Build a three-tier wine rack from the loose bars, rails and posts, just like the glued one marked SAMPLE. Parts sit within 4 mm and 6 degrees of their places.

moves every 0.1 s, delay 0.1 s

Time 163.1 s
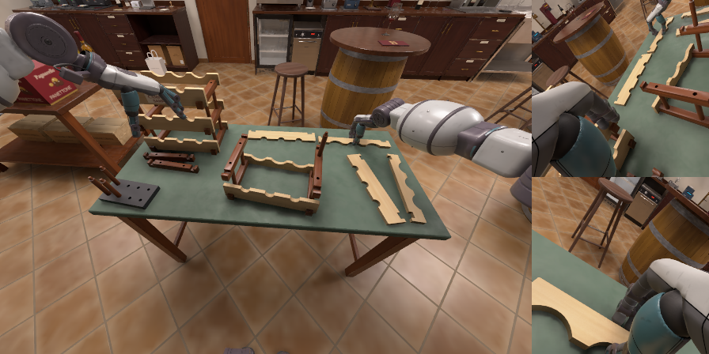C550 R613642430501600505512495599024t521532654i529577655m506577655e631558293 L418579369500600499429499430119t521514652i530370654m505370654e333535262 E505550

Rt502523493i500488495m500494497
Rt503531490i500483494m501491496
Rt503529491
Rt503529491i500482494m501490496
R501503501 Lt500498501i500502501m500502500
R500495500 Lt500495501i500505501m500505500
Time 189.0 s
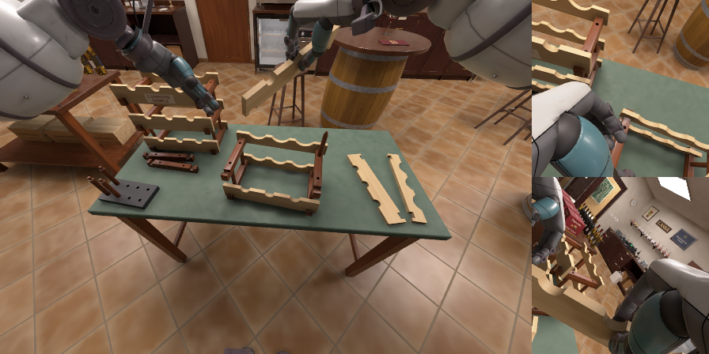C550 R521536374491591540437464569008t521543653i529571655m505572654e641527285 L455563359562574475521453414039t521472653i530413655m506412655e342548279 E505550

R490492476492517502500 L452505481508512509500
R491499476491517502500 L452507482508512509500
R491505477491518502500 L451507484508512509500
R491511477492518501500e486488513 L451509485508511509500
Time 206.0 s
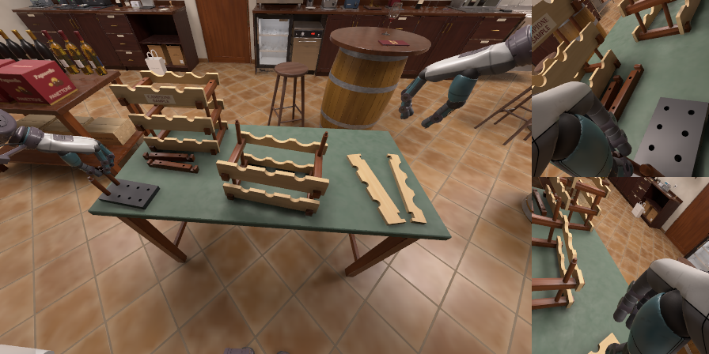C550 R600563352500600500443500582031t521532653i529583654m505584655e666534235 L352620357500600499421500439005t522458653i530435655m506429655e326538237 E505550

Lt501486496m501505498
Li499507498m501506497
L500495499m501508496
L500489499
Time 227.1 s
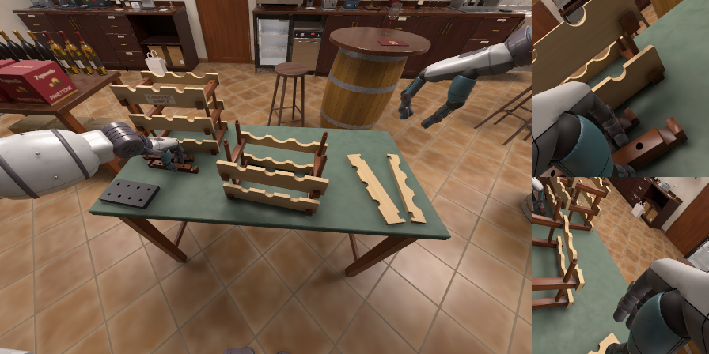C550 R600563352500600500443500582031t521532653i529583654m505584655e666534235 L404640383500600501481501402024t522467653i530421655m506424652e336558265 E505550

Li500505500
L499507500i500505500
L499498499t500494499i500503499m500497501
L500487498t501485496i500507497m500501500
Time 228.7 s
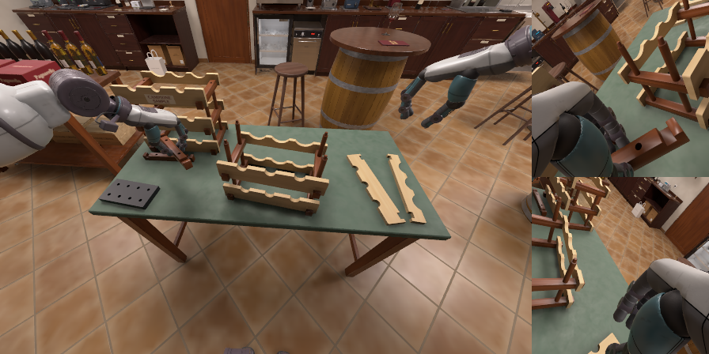C550 R600564352500600500443500582031t521532653i529583654m505584655e666534235 L427597361501600500425501434019t521463652i530426655m506423653e332546260 E505550

L528473491500519500500
L529473494500520500500
L529475496499520500500
L530476498499519499500e515501531
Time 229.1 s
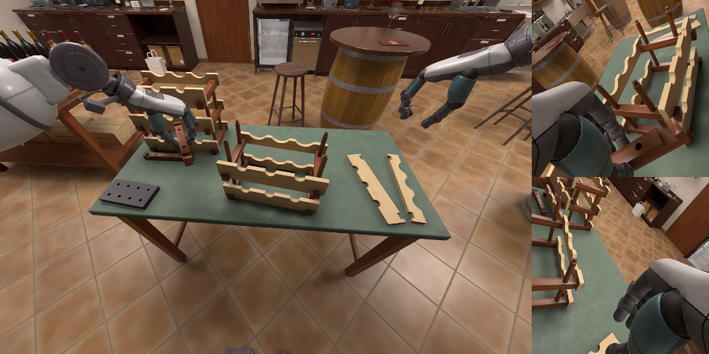C550 R600564352500600500443500582031t521532653i529583654m505584655e666534235 L438585357501600501409502458019t521463652i530426655m506423653e337547270 E505550

L531477500500519499500
L531477502500520500500
L532479504500520500500
L533481506500519500500
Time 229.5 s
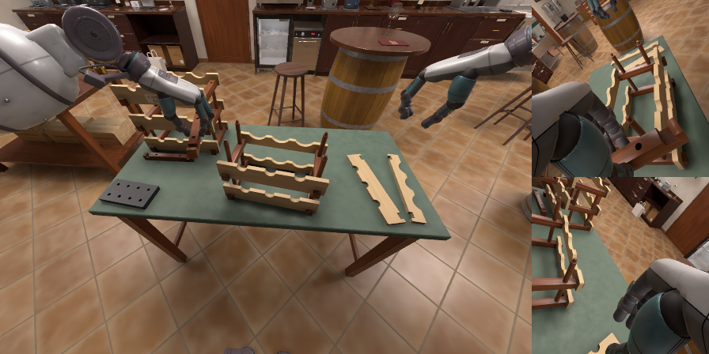C550 R600563352500600500443500582031t521532653i529583654m505584655e666534235 L451575357502600500401502486019t521463652i530426655m506423653e346548285 E505550

L534485508500519500500t505479494
L533489510500519500500e533499540
L530498510500517500500
L525505510500513501500
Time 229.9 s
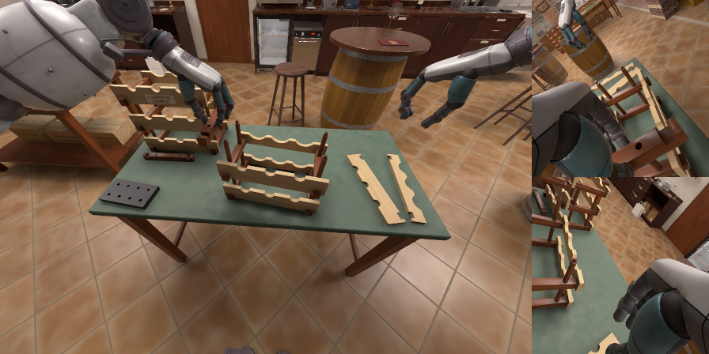C550 R600564352500600500443500582031t521532653i529583654m505584655e666534235 L467570361503600500402503517019t522464653i530425655m506423653e359549301 E505550

L515514506500508501500
L507517503500504500500
L501512501
L500503500
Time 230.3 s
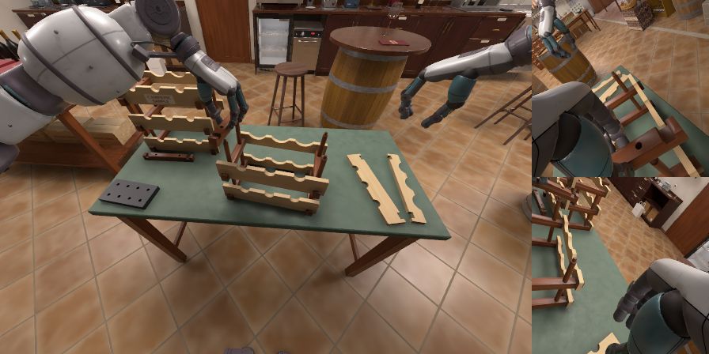C550 R600564352500600500443500582031t521532653i529583654m505584655e666534235 L471575363502600499403502525019t522463653i530425655m506423653e364552305 E505550

hold
hold
L500500500501499499500
L499501500503498498500
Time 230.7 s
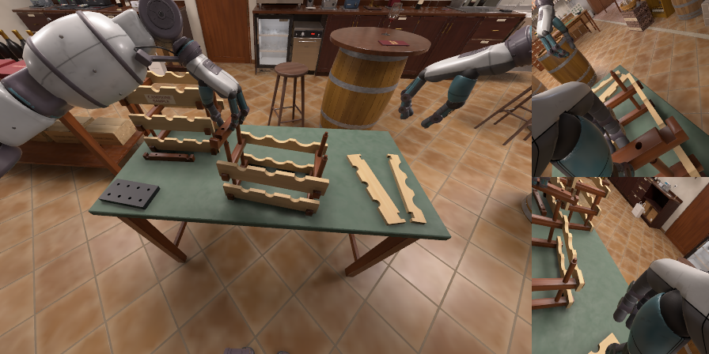C550 R600563352500600500443500582031t521532653i529583654m505584655e666534235 L471576363502600499403502525019t522464653i530425655m506423653e363552305 E505550

L498501499503498497500
L498501499503498497500
L499500499503498497500
L500501500503498498500
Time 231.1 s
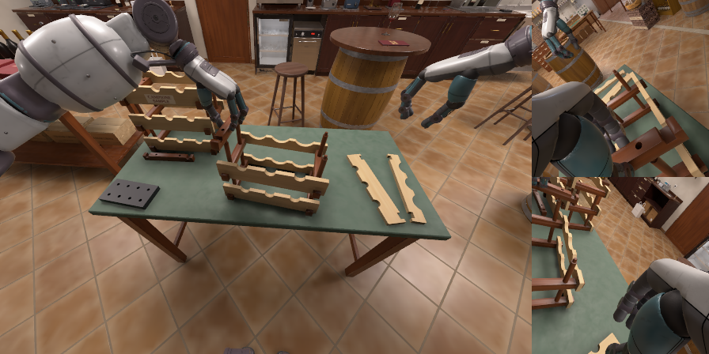C550 R600563352500600500443500582031t521532653i529583654m505584655e667534235 L471576363507600504403506522019t522464653i530425655m506423653e360553302 E505550

L500501500502498499500
L500500500
hold
hold
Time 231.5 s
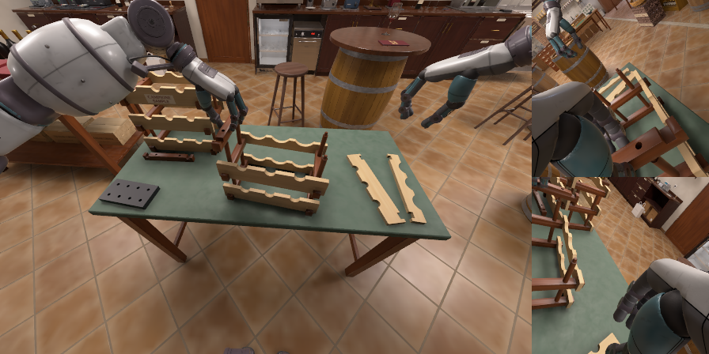C550 R600563352500600500443500582031t521532653i529583654m505584655e666534235 L471576363508600506402506520019t522464653i530425655m506423653e359553301 E505550

hold
L500501499
L500504499
L500508500
L500510500
L500510500e498501498
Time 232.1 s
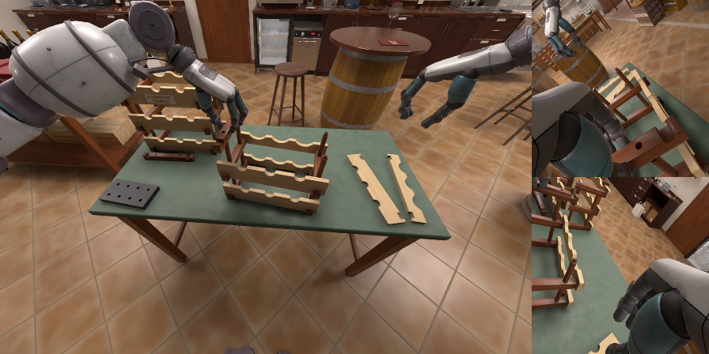C550 R600563352500600500443500582031t521532653i529583654m505584655e666534235 L471579363508600506402506520019t522464653i530425655m506423653e359555300 E505550

L500506500
hold
hold
hold
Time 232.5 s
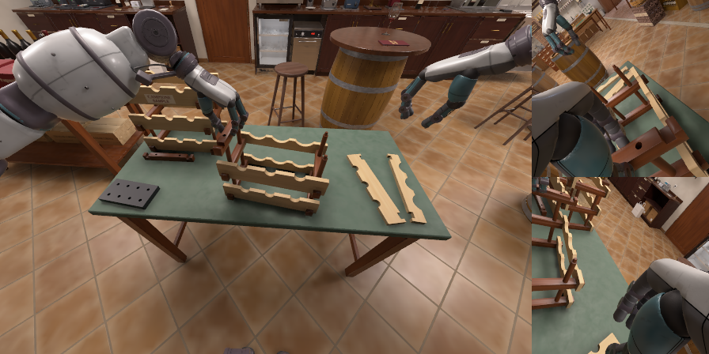C550 R600563352500600500443500582031t521532653i529583654m505584655e666534235 L471581363508600506402506520019t522464653i530425655m506423653e359554300 E505550

Lt501489497i499508497m500503499
L500500500t500501500i500501500m500501500
Li500499500m500499500
hold
Lt501500500i500499500m500498500
L500499500i500499500
L500491500t500505500i500495500m500495500
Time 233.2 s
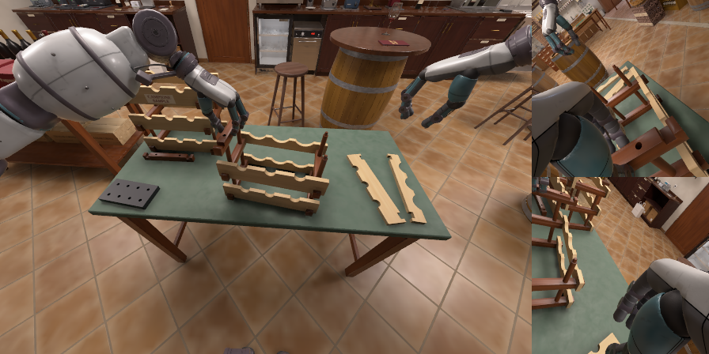C550 R600563352500600500443500582031t521532653i529583654m505584655e666534235 L471580363508600506402506520024t522466653i530423655m506421654e359554300 E505550

L499482500t500509500i500487499m500491500
L492474499500496499500t499511500i500486499m500488500
L483473497500492499500t500507500i500490500m500492501
L472480495501488498500t500502500e476488474
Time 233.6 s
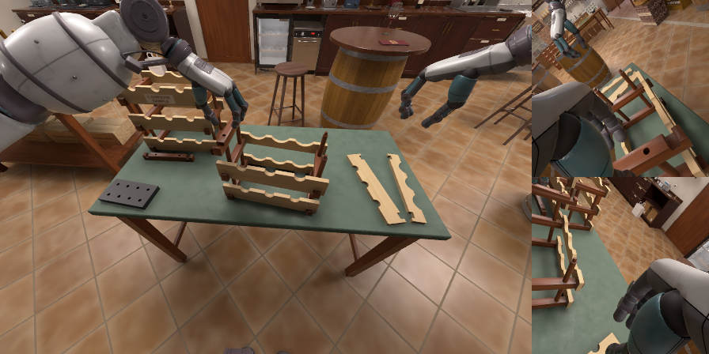C550 R600563352500600500443500582031t521532653i529583654m505584655e666534235 L466570362508599507401507512047t521476653i530409654m506409654e356551298 E505550

L465491495501484497500e469489464
L462500496501482497500m500499500
L462507497501482497500
L463511500501482497500
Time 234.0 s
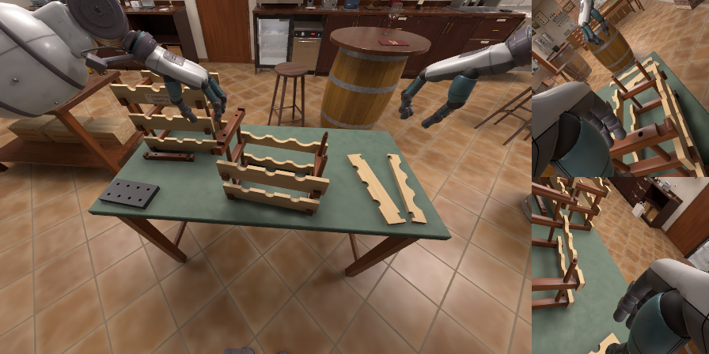C550 R600563352500600500443500582031t521532653i529583654m505584655e667534235 L452570361510599511401511489047t521476653i530408655m506408654e343547281 E505550

L463515501501482497500
L464517503501481497500
L464519505501481497500
L466522506501482497500
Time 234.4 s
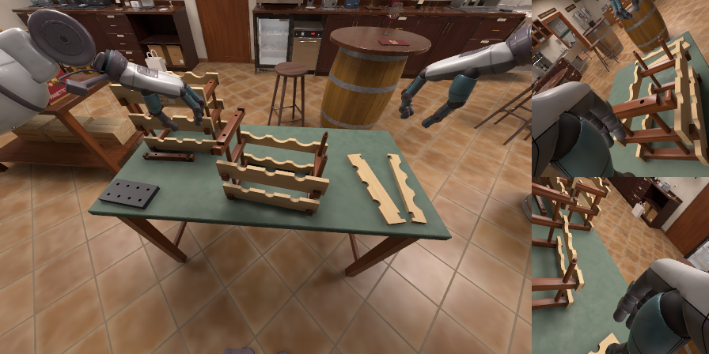C550 R600563352500600500443500582031t521532653i529583654m505584655e666534235 L437577363510598514409515462048t522476653i530408655m506408654e334546264 E505550

L466523508501482498500
L467524510501482498500
L468525512501482497500
L470526513501481497500
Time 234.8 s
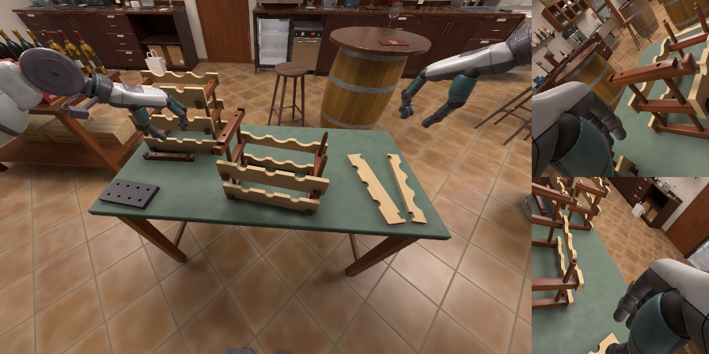C550 R600563352500600500443500582031t521532653i529583654m505584655e666534235 L423587367510598517423519439048t522476653i530408655m506408654e330544252 E505550

L470526515502481498500
L471527517502482498500
L472528519501482498500
L472529521501481498500
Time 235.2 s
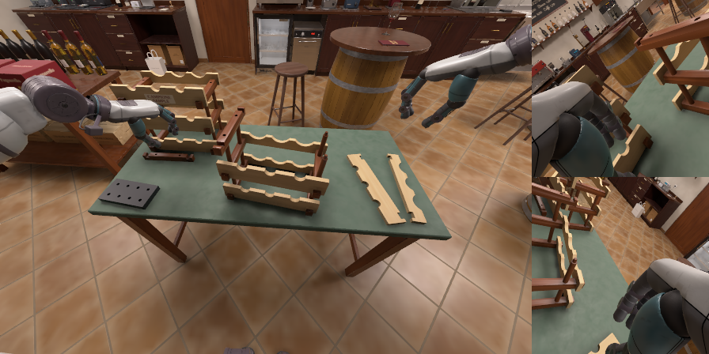C550 R600563352500600500443500582031t521532653i529583654m505584655e666534235 L410598375508597521443522421048t522476653i530408655m506408654e328544248 E505550

L473530523502481498500e501503503
L474531525502481498500
L475532527502481498500
L476537528501482498500
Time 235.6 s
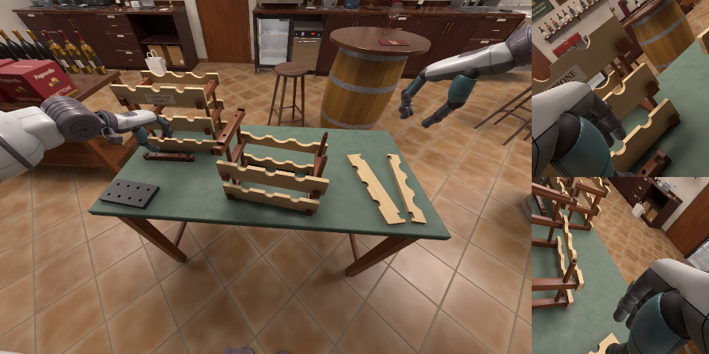C550 R600563352500600500443500582031t521532653i529583654m505584655e666534235 L397614387506597524471525408048t522476653i530408655m506408654e329547251 E505550

L477538528501482498500
L481538526501484498500
L486536521502488499500
L492530514501492500500
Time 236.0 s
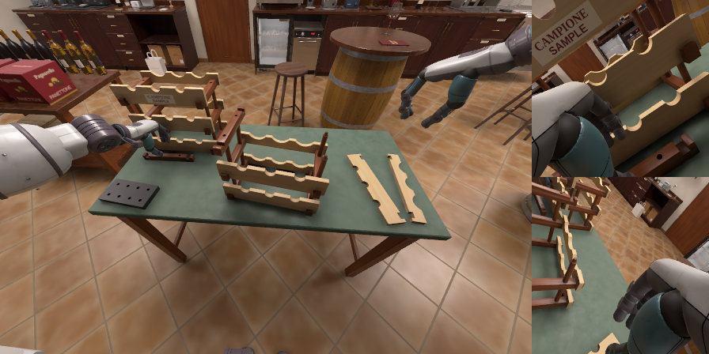C550 R600563352500600500443500582031t521532653i529583654m505584655e666534235 L390629397504597526491526404048t522476653i530408655m506408654e333555257 E505550

L497523507
L499512503
L500505501
hold
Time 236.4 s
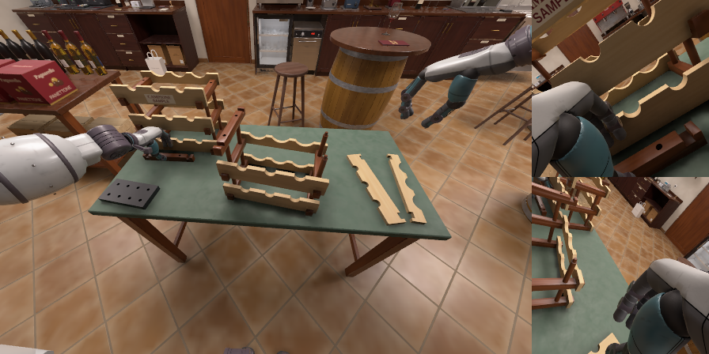C550 R600563352500600500443500582031t521532653i529583654m505584655e666534235 L389633398503596526493526404047t522476653i530408655m506408654e334559259 E505550

hold
L500505500t500497500i500504500m500503500
L500510500t500496500i500505500m500505500
L500514500500499500500t500496500i500505500m500505500
L500514500t500497500i500505500m500505500
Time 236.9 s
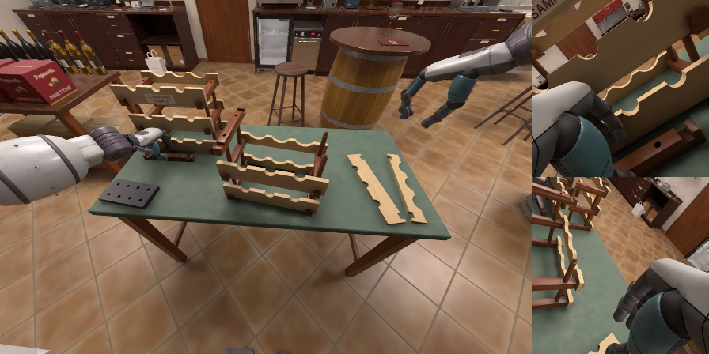C550 R600563352500600500443500582031t521532653i529583654m505584655e666534235 L389636398502596526493526404041t522473653i530412655m506412654e335560260 E505550

L500513500t500497500i500505500m500505500e502502504
L500511500t500497500i500505500m500505500
L500506500t500497500i500505500m500505500
Lt499497500i500505500m500505500
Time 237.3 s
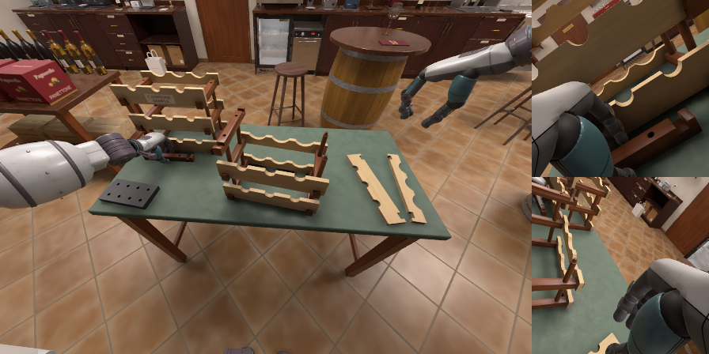C550 R600563352500600500443500582031t521532653i529583654m505584655e666534235 L389641398502596526494526404030t522468653i530419655m506419654e335561261 E505550

Lt500497501i500505500m500505500
Li500506500m500505500
Lt500496500i500506500m500505500
Lt500496499i500503499m500501499
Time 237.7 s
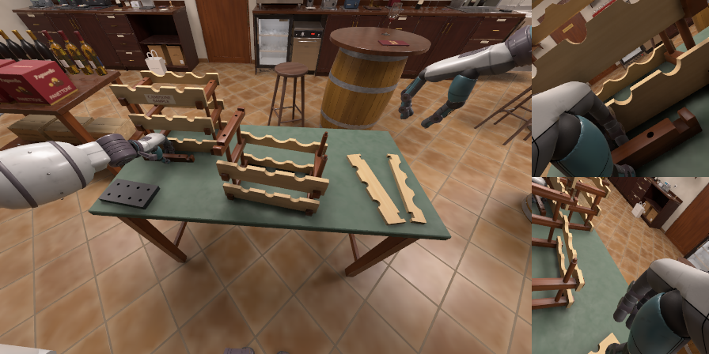C550 R600563352500600500443500582031t521532653i529583654m505584655e666534235 L389641398502596526494526404023t522467654i530424655m506424655e335561261 E505550

Lt501487496i499507497m500503498
Lt502478494i499512495m500506497
R501501501t500498500i501502500m500502500 L500500501t502477493i499514495
R505508501500498500500t500495500i501506500m500506500 L500491501t502477493i500515495m501508497
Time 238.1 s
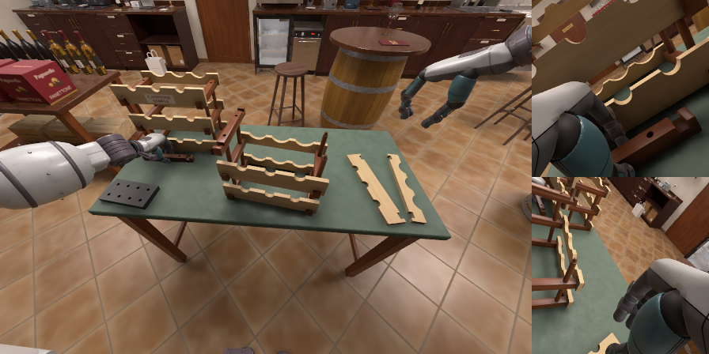C550 R600563352500600500443500582031t521532653i529583654m505584655e666534235 L389641398502596526494526404020t522464653i530425654m505424654e335561261 E505550

R510516502500495500500t500491500i500509500m500509500 L501479500
R516526502500491501500t500492500i500508500 L502464499501501500500
R522534503500488501500 L505454498
R526540504501486501500 L507447498500502500500
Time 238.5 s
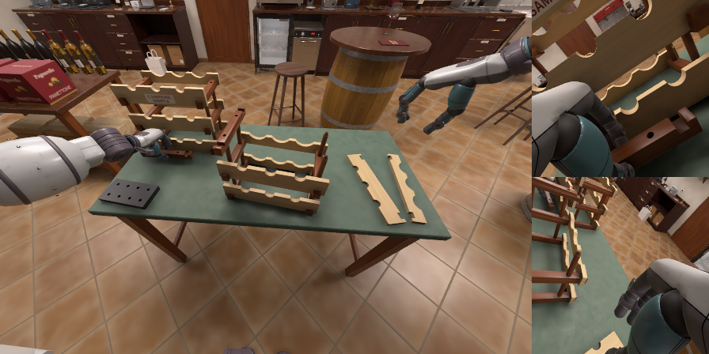C550 R607574353500600500434500575050t521523653i530593654m505593655e667537233 L390628398502596527493527404019t521464653i530425654m506424654e334557259 E505550

R527543505501485501500 L512445497500504500500
R528545505500485501500e499508504 L516446495500506500500
R528545505500485501500e498508507 L521448494499507500500
R528544505501485501500e497511511 L526451493499509500500
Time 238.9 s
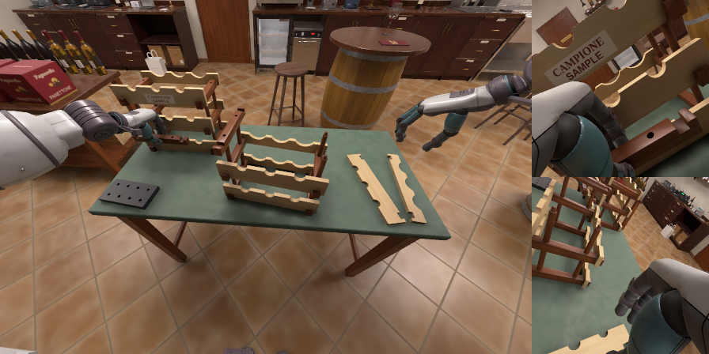C550 R617590355498600501420498560051t521522653i530594654m505593655e666541235 L395608396504596527487527405019t521464653i530425654m506424654e332550257 E505550

R528546505501485500500e496513514 L531454491500510500500
R528545505501485500500e495513517 L535457490500511500500
R528544505500484500500e493514520 L539459489500513500500
R526546504500485500500e492516522 L542465488499514500500
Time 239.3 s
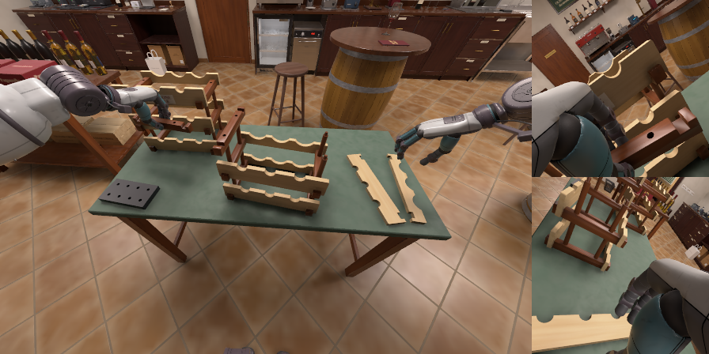C550 R629609357496600502409496540051t521522653i530594654m505593655e664546241 L409588392507596526472527408019t521464653i530425654m506424654e332547259 E505550

R524546504500486500500e491516521 L544469488499515499500
R520543504500489500500 L547472487499516499500e507496518
R514538503500492499500 L548474487500516499500
R508531502500495499500 L550477486500516499500
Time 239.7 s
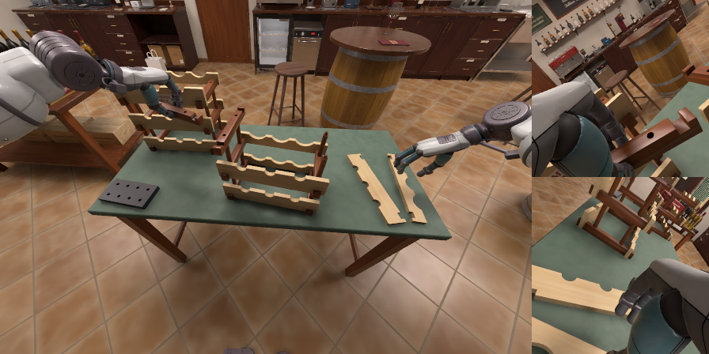C550 R639630358494600501402494521051t521522653i530594654m505593655e660553250 L431574385514596523450527418019t521464653i530425654m506424654e335546266 E505550

R504522500 L551480485499516500500
R501511500 L552481486500517500500
R501503500501500499500 L552483486500517499500
L552485485499517499500e518502530
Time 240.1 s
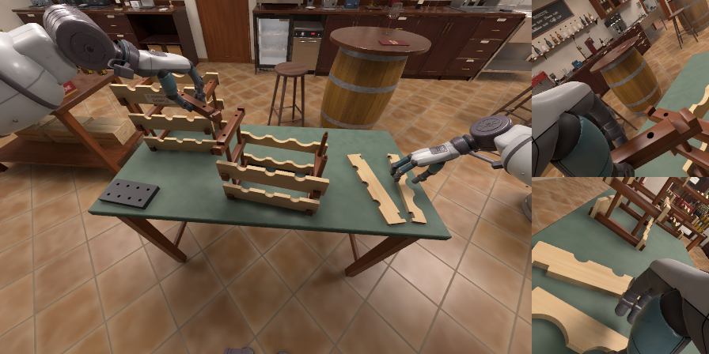C550 R640636359495600501402495519051t521522653i530594654m505593655e659556252 L450567379518596520434527430019t521464653i530425654m506424654e341548278 E505550

L553487485499517500500e520501532
R500500500 L554489485500517500500e523503533
L554492485499517499500e526505534
L554493486499518499500e527505534
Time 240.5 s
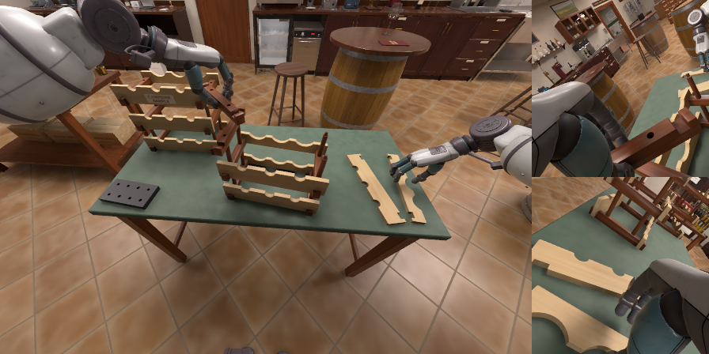C550 R640636359495600501402495519051t521522653i530594654m505593655e659556252 L476561371523596514417527451019t521464653i530425654m506424654e351549292 E505550

L553497485500518500500
L554499485500517500500
L555500485499517499500
L554503485499517499500e540507533
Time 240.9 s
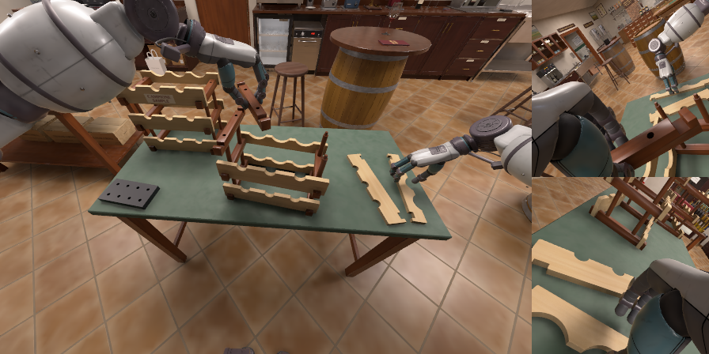C550 R640636359495600501402495519051t521522653i530594654m505593655e660556252 L499560364526596507407527475019t521464653i530425654m506424654e366552307 E505550

L554505485500517500500e540506531
L553507485500517500500e542508529
L554509485500517499500e546510528
L553511486500517499500e549511526
